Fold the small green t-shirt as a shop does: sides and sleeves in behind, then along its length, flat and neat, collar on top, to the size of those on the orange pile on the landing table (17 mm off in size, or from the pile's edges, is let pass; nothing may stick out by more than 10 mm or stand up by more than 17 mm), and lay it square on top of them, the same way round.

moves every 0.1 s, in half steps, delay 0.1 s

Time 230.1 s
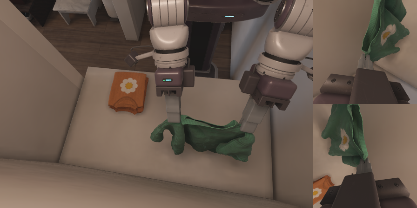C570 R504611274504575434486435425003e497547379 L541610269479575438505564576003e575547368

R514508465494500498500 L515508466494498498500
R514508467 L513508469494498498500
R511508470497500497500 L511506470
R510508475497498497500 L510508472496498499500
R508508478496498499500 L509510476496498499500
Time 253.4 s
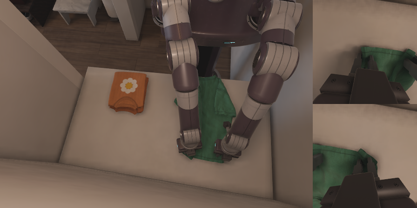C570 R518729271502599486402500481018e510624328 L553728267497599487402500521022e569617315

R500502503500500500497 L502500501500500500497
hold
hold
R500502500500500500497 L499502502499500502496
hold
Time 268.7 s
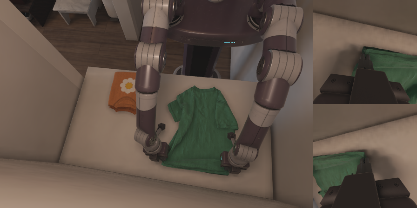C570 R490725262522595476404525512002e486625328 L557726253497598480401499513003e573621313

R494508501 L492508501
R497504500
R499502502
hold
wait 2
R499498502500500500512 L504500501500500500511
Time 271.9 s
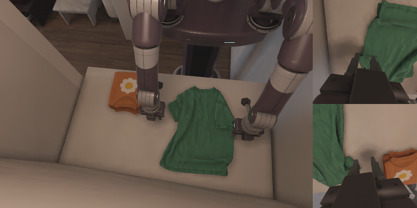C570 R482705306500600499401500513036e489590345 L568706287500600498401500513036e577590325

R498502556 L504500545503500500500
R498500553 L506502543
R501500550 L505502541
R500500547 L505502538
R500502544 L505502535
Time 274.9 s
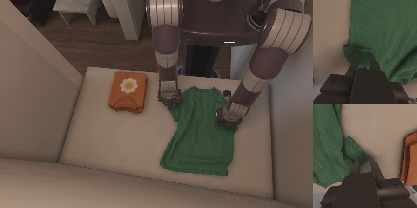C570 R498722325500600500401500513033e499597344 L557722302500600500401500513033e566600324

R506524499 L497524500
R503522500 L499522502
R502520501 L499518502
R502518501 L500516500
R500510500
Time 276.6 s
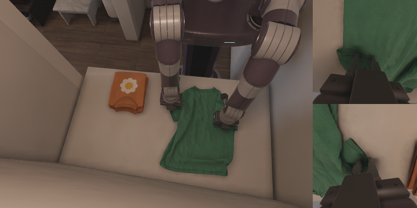C570 R500730324500600500401500513022e500605340 L556729301500600500401500513033e565606322

hold
hold
hold
hold
R502506501
R504506501500500500496
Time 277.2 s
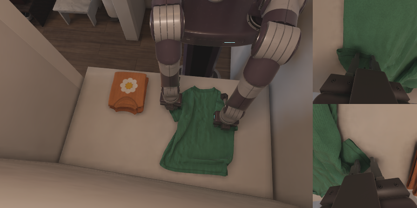C570 R500730324500600500401500513032e500605340 L556729301500600500401500513033e565606322

hold
R504506501500498500496
R504506501
R504506501500500500496
R506506502
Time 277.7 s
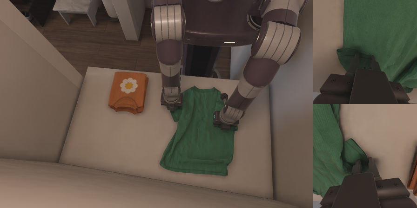C570 R501730324500600500401500512020e500605340 L556729301500600500401500513033e565606322

R506504502500500500496
R504506501
R504506501500500500496
R504506501
R504506501500500500497
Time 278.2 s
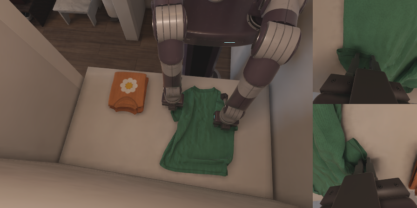C570 R502730324500600500401500512012e501605340 L556729301500600500401500513033e565606322

R506506502
R506506502500500500497
hold
R504506501500500500497
R506506502
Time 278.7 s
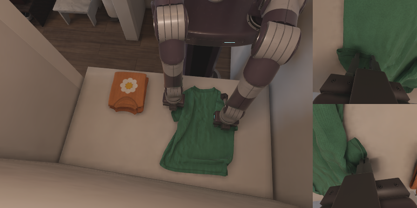C570 R503730323500600500401500513003e502605340 L556729301500600500401500513033e565606322

hold
R502506504500500500506
R500506503
hold
hold
hold
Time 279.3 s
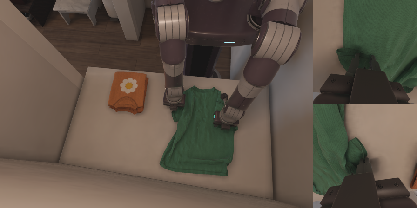C570 R503730323500600500401500513003e502605340 L556729301500600500401500513033e565606322

L499502502502500501496
L497502500
L496502499500500500496
hold
L496502502500500500496
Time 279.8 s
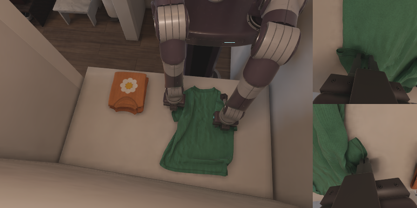C570 R503730323500600500401500513003e502605340 L555729301500600500401500513025e565606322

hold
L496502502500500500496
hold
L497502500500500500496
L497502500
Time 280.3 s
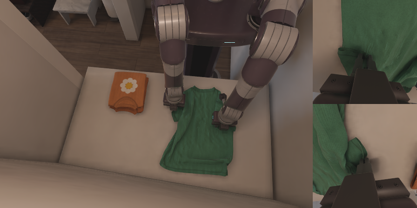C570 R503730323500600500401500513003e502605340 L554729301500600500401500513013e564606322

L496500502500500500497
L496500502
L496502502500500500497
hold
L496502502500500500497
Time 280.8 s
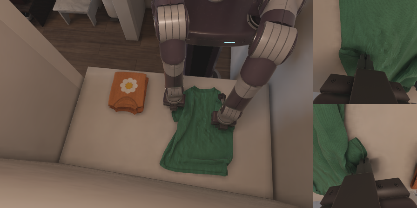C570 R503730323500600500401500513003e502605340 L554729301500600500401500513005e563606322

hold
hold
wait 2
L500502500500500500506
hold
hold
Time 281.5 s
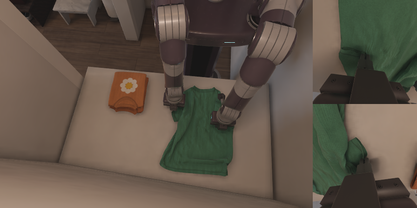C570 R503730323500600500401500513003e502605340 L553729301500600501401500513004e563606322

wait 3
R500504503 L500496503
R497502503 L500490503
R497498503 L502486501
R497496503 L503486503
R496494502 L505484504
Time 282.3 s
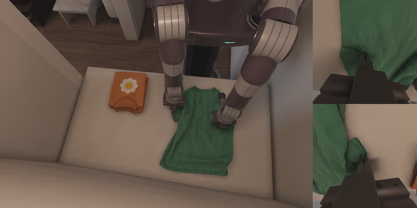C570 R503730324500600500401500513003e502605340 L553727301500600500401500513004e563605323

R496494502 L505484504
R495492503 L505484504
R495492503 L506482505
R493494502 L508482506
R493494502 L509484505
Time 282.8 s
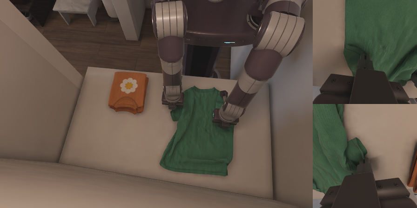C570 R502728324500600500401500512003e501603341 L554722302500600500401500513004e565600324

R493494502 L511486506
R493494502 L512486507
R492496504 L512484507498500499500
R490496502 L515484510
R490496502 L517484511500500497500
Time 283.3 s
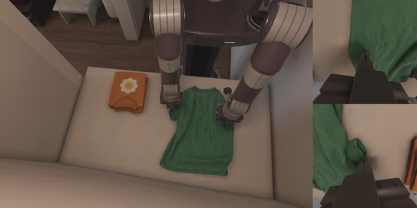C570 R500726324500600500401500512003e499601342 L557718304500600500401500513004e567595326

R490496502 L520484511
R487496503 L522484511500500497500
R487496503 L524486512498500496500
R487498503 L524488512498500496500
R486498504 L525490513501500496500
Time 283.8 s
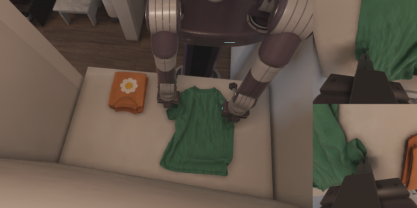C570 R497724324500600500401500513003e497600343 L563713306502600499401502513004e570590328

R485498503 L527494514501500496500
R485500503 L527498514
R486500504 L527500512500500497500
R487500503 L527504512499500494500
R487502503 L528506513
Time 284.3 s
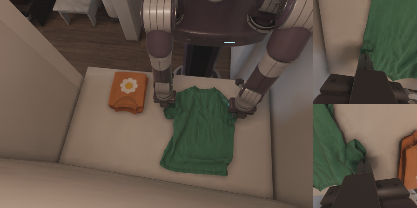C570 R493724325500600500401500513003e494599343 L570711309505600499401505513004e573588329

R486502504 L530506511498500496500
R486502504 L531506513499500494500
R487502503 L530506511
R489504504 L528508513500500497500
R488504505e497502500 L527510512498500496500e509504495
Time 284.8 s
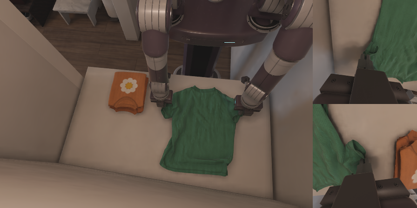C570 R489724325500600500401500512003e491599343 L577713312509600499401509513004e577589330

R488504505 L525510510499500494500e508506496
R489504504 L522510511
R491504505 L524514512501500496500
R490502502 L524516509498500496500
R492504504 L524522509498500496500
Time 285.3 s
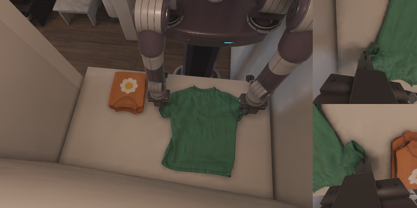C570 R486725326500600500401500513003e489600344 L585716315512599499402513513004e581592330

R493504505 L522522508498500496500
R495506506 L521524506
R494506508 L518524507500500497500
R493506505 L515522510501500496500
R495504506 L512518510
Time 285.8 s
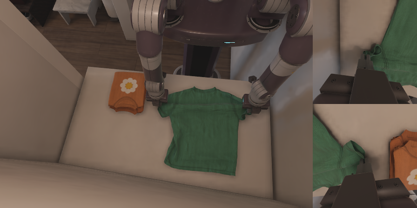C570 R484726327500600500401500512003e487601344 L590721316515599498402515513004e584597331

R495504506 L510514510500500497500
R496504507 L508512512
R498504509 L507510516
R500504513 L506508518498500499500
R500502518 L506506518
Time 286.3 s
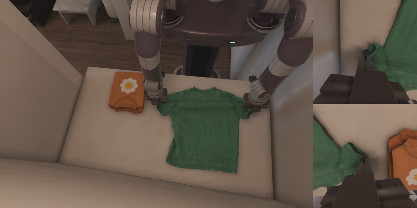C570 R483726329500600500401500512003e486601344 L592725319517599498402517512004e585601334

R501502521 L505506519
R499502523 L505506519
R501504524 L505506519
R501504524 L503504518
R499502523 L503504518
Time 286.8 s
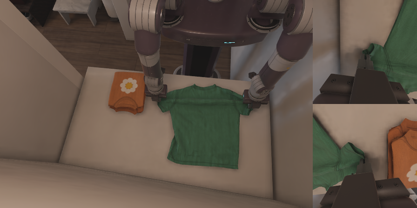C570 R484727334500600500401500512003e486601346 L593726324517599498402517513004e586602338

R499502520 L503504518
R500502516e501502511 L503502515e502502507
R501502508 L501500508
L501502506
hold
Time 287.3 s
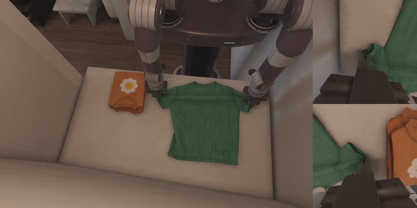C570 R484727338500600500401500513003e486601348 L594727328517599498402517512004e586602341

hold
R499502502
hold
R502502501
R503502500 L498502499502500501500
R504502498 L496502499500500503500
R504502498 L494502498500500503500
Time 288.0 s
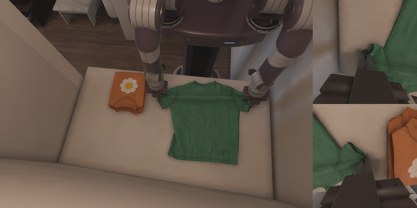C570 R484727338500600500401500512003e486601348 L593727328516599498402516512004e586602341

R505500497 L493500496500500503500
R507500498 L491502498501500506500
R507502498 L493502499
R507502498 L494502498500500503500
R505502497 L494502498500500503500
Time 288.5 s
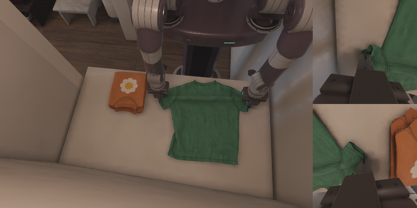C570 R486727337500600500401500512003e488601347 L591727327513599499402513512004e586602339

R505502497 L494502498499500504500
L496502499500500503500
hold
hold
R500500500
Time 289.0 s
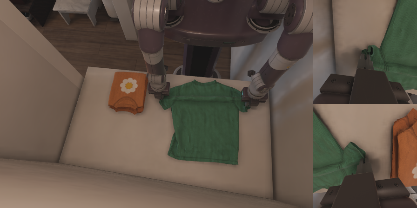C570 R487727337500600500401500513003e488601347 L590727327511599499401511512004e586602338

hold
R500502503 L503500503
R496504505 L506502502
R492504506 L510504503
R491502508 L513504503
R491502508 L513502503
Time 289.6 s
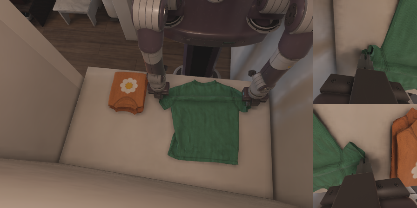C570 R486727337500600500401500512003e488601347 L592727327511599499401511512004e587602338

R492504509 L510502503500502500500
R492502506500500500511 L510502500499502502510
R491500505 L510500500
R492496504500500500525 L510496500500500500514
R492490504 L510490500
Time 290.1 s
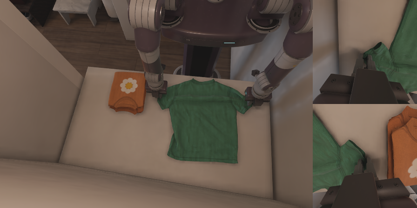C570 R483727339500600500401500513014e486601348 L594727327510600498401510513014e590602339

R493480502500500500506 L507482501500500500506
R496468502 L503470503
R502468504503500500500 L499470504
R510478503 L492478506503500500500
R516486503504500501500e517488514 L485486509507498501500
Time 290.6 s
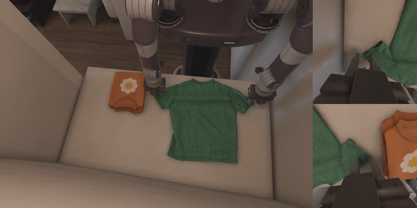C570 R483720339500600501401500512034e486594351 L596720328510600498401510513034e590595339

R520486504506500499500 L481488510507498504500
R523484506507500498500 L478486511507500504500
R525486507507502498500 L477486512507500504500
R526488506508500499516 L474488513507500504516
R529488506508500499500 L472488516507500504500
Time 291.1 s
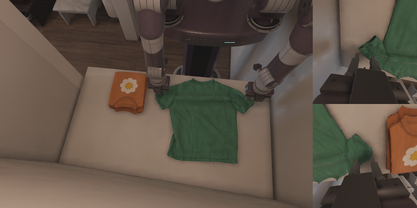C570 R488717340500600505401500513034e490592353 L591716330508600505401507513034e587591334

R532490508508500499512 L470492517509500505525
R534496509508500496500 L468498517509500505500
R536500509507500498500 L465502518509500502500
R538504510507500498500 L462504518506500502500
R541506513507500498504 L459506521506500502504
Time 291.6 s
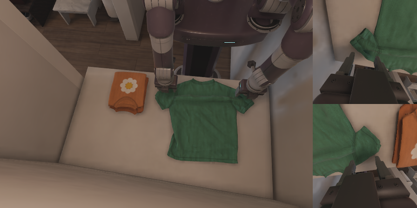C570 R497714343501599514401499513060e498590352 L581714334505599513401503513061e578588327

R544508513507500498500 L459508521506500502500
R541510513 L461512520506500502500
R537512512504500498500 L465512518505500504500
R534512512504500498504 L466512519506500502504
R532512511506500499500e523514498 L468512517506500502500e470514502
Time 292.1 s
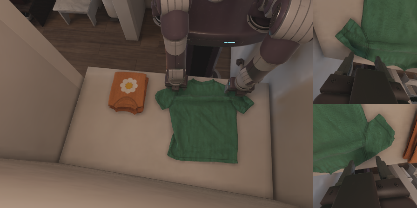C570 R508717346502598519401499513068e506593350 L571717340504598517401501513069e567591325

R531516510504500498500 L470514514506500502500
R526518509504500498500 L475514518506498502500
R522514508504500498500 L476512514504498501500
R518522507 L482520509
R515526504 L487526510
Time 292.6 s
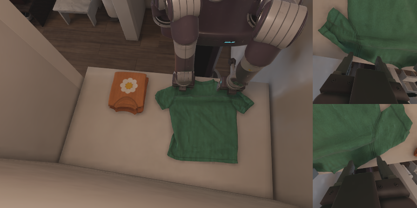C570 R515720348502597523401499513068e510596350 L565720343503598521401500513069e562595326

R512526505 L489528507
R509526505 L492528506
R507526504 L493524505
R506522502 L495520506
L497512503
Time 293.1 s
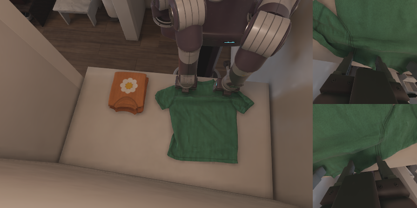C570 R518727349502597523401499513068e513603348 L562727345503598522401500513069e558602325

Le503504503
hold
hold
hold
hold
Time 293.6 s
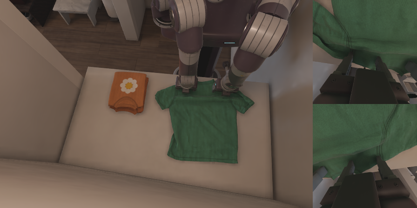C570 R518728349503597523401500513068e513604348 L562728345503598522401500513069e557603326

R500504500
L499504502
R502504501
R500504503 L500504503
R500506503 L502504501
hold
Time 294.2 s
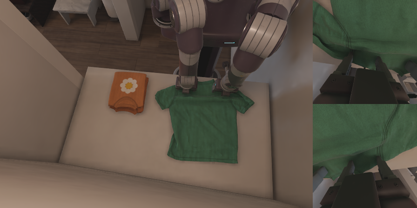C570 R518728349503597523401500513068e513604348 L562728345503598522401500513069e557604326

R500504500 L500504500
hold
R500504500 L499504502
hold
R500504503
hold
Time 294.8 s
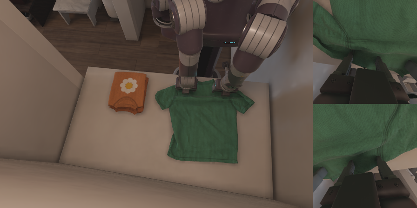C570 R518729349503597523401500513068e513605347 L562729345503598522401500513069e557604326

R501504506 L501504506
R501504511 L502504510
R501504514 L501502511
R501504514500500500500 L501502511
R501504514 L501504511
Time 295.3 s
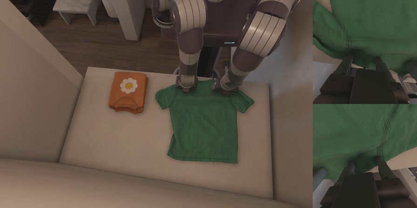C570 R518729350503597522401500513068e514605348 L562729347503598521401500513069e557604327

R501504514 L502504510
R501504514 L503504513
R503504513 L501502511
R503504513 L501502511
R500504513 L501504511
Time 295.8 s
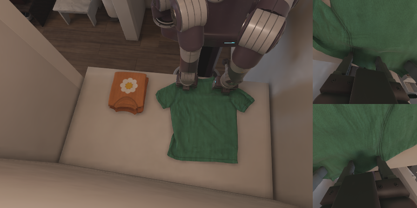C570 R519729353503597522401500513068e514605349 L562729349503598521401500513069e557604329

R501504514 L501504511
R501504514 L502504510
R501504514 L504502511
R501504514 L503502513
R501504514 L501504511
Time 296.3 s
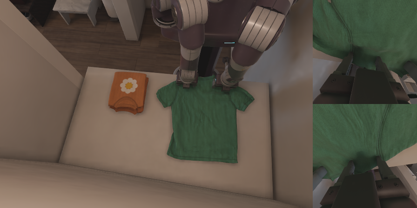C570 R519729356503597522401500513068e515604351 L563729352503598522401500513069e557604331

R500504513 L500504510
hold
R501504506 L502504504
hold
hold
R499494504500500500497 L500494500500500500497
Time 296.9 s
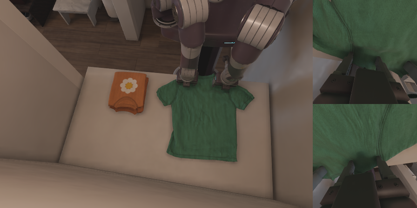C570 R519729357503597522401500513068e515604352 L563729353503598521401500513069e557604333

R500484503 L500484500
R500476500 L500478497497500500500
R498474499 L499476494496500502497
R498474496 L500474490494500501500
R498474490499500502496 L501474486494500501496
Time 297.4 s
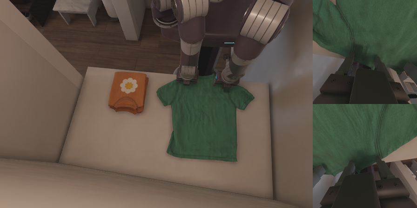C570 R519724357503597522401500513065e515600353 L563724352502598520401500513063e558599334

R496474486497500500500 L502474481492500501500
R491472480497500500496 L503472477492500501497
R487472474497500500500 L503474471492500501500
R485476467496500502497 L505478465489500501500
R485480465496500502500 L505480463489500501500
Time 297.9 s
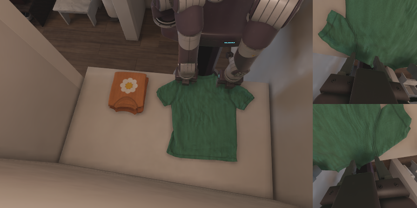C570 R517716352503598520401500513054e511591354 L563716345501599512401500513056e564589338

R485484465494500501497 L503482461487500503496
R485490462494500501500 L504486457485500503500
R485492459493500502497 L507488454483500504500
R485492459493500502500 L508490452485500503500
R484492456492500501497 L506492451486500501496
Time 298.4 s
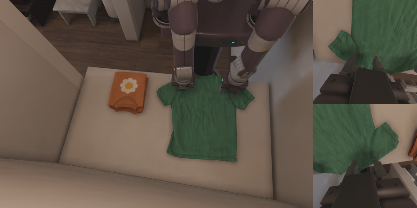C570 R513712342502599515401500513048e508589353 L564712335498600500401498513052e570586343

R482494452492500501500 L505494450489500501500
R481496451493500502497 L506496448493500502496
R481496448493500502500 L510498446494500501500
R481498448492500501497 L510498446494500501497
R482498449492500501500 L509498448494500501500
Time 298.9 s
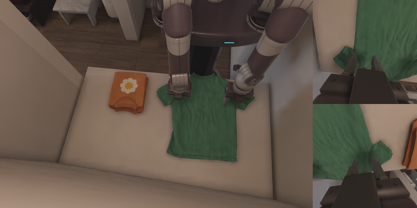C570 R508710329501600509401500513042e504589351 L566710321496600492401497513044e574586340

R482500452493500502500 L509500448494500501500
R484500450493498502500 L509500445
R485502452493498502500 L506500448496500499500
R488502470 L503502468
R496502492497500500500
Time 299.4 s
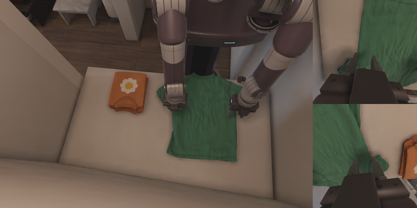C570 R504710315500600503401500512039e502591347 L568710307496599488401497513041e576586331

R500500503
hold
hold
hold
hold
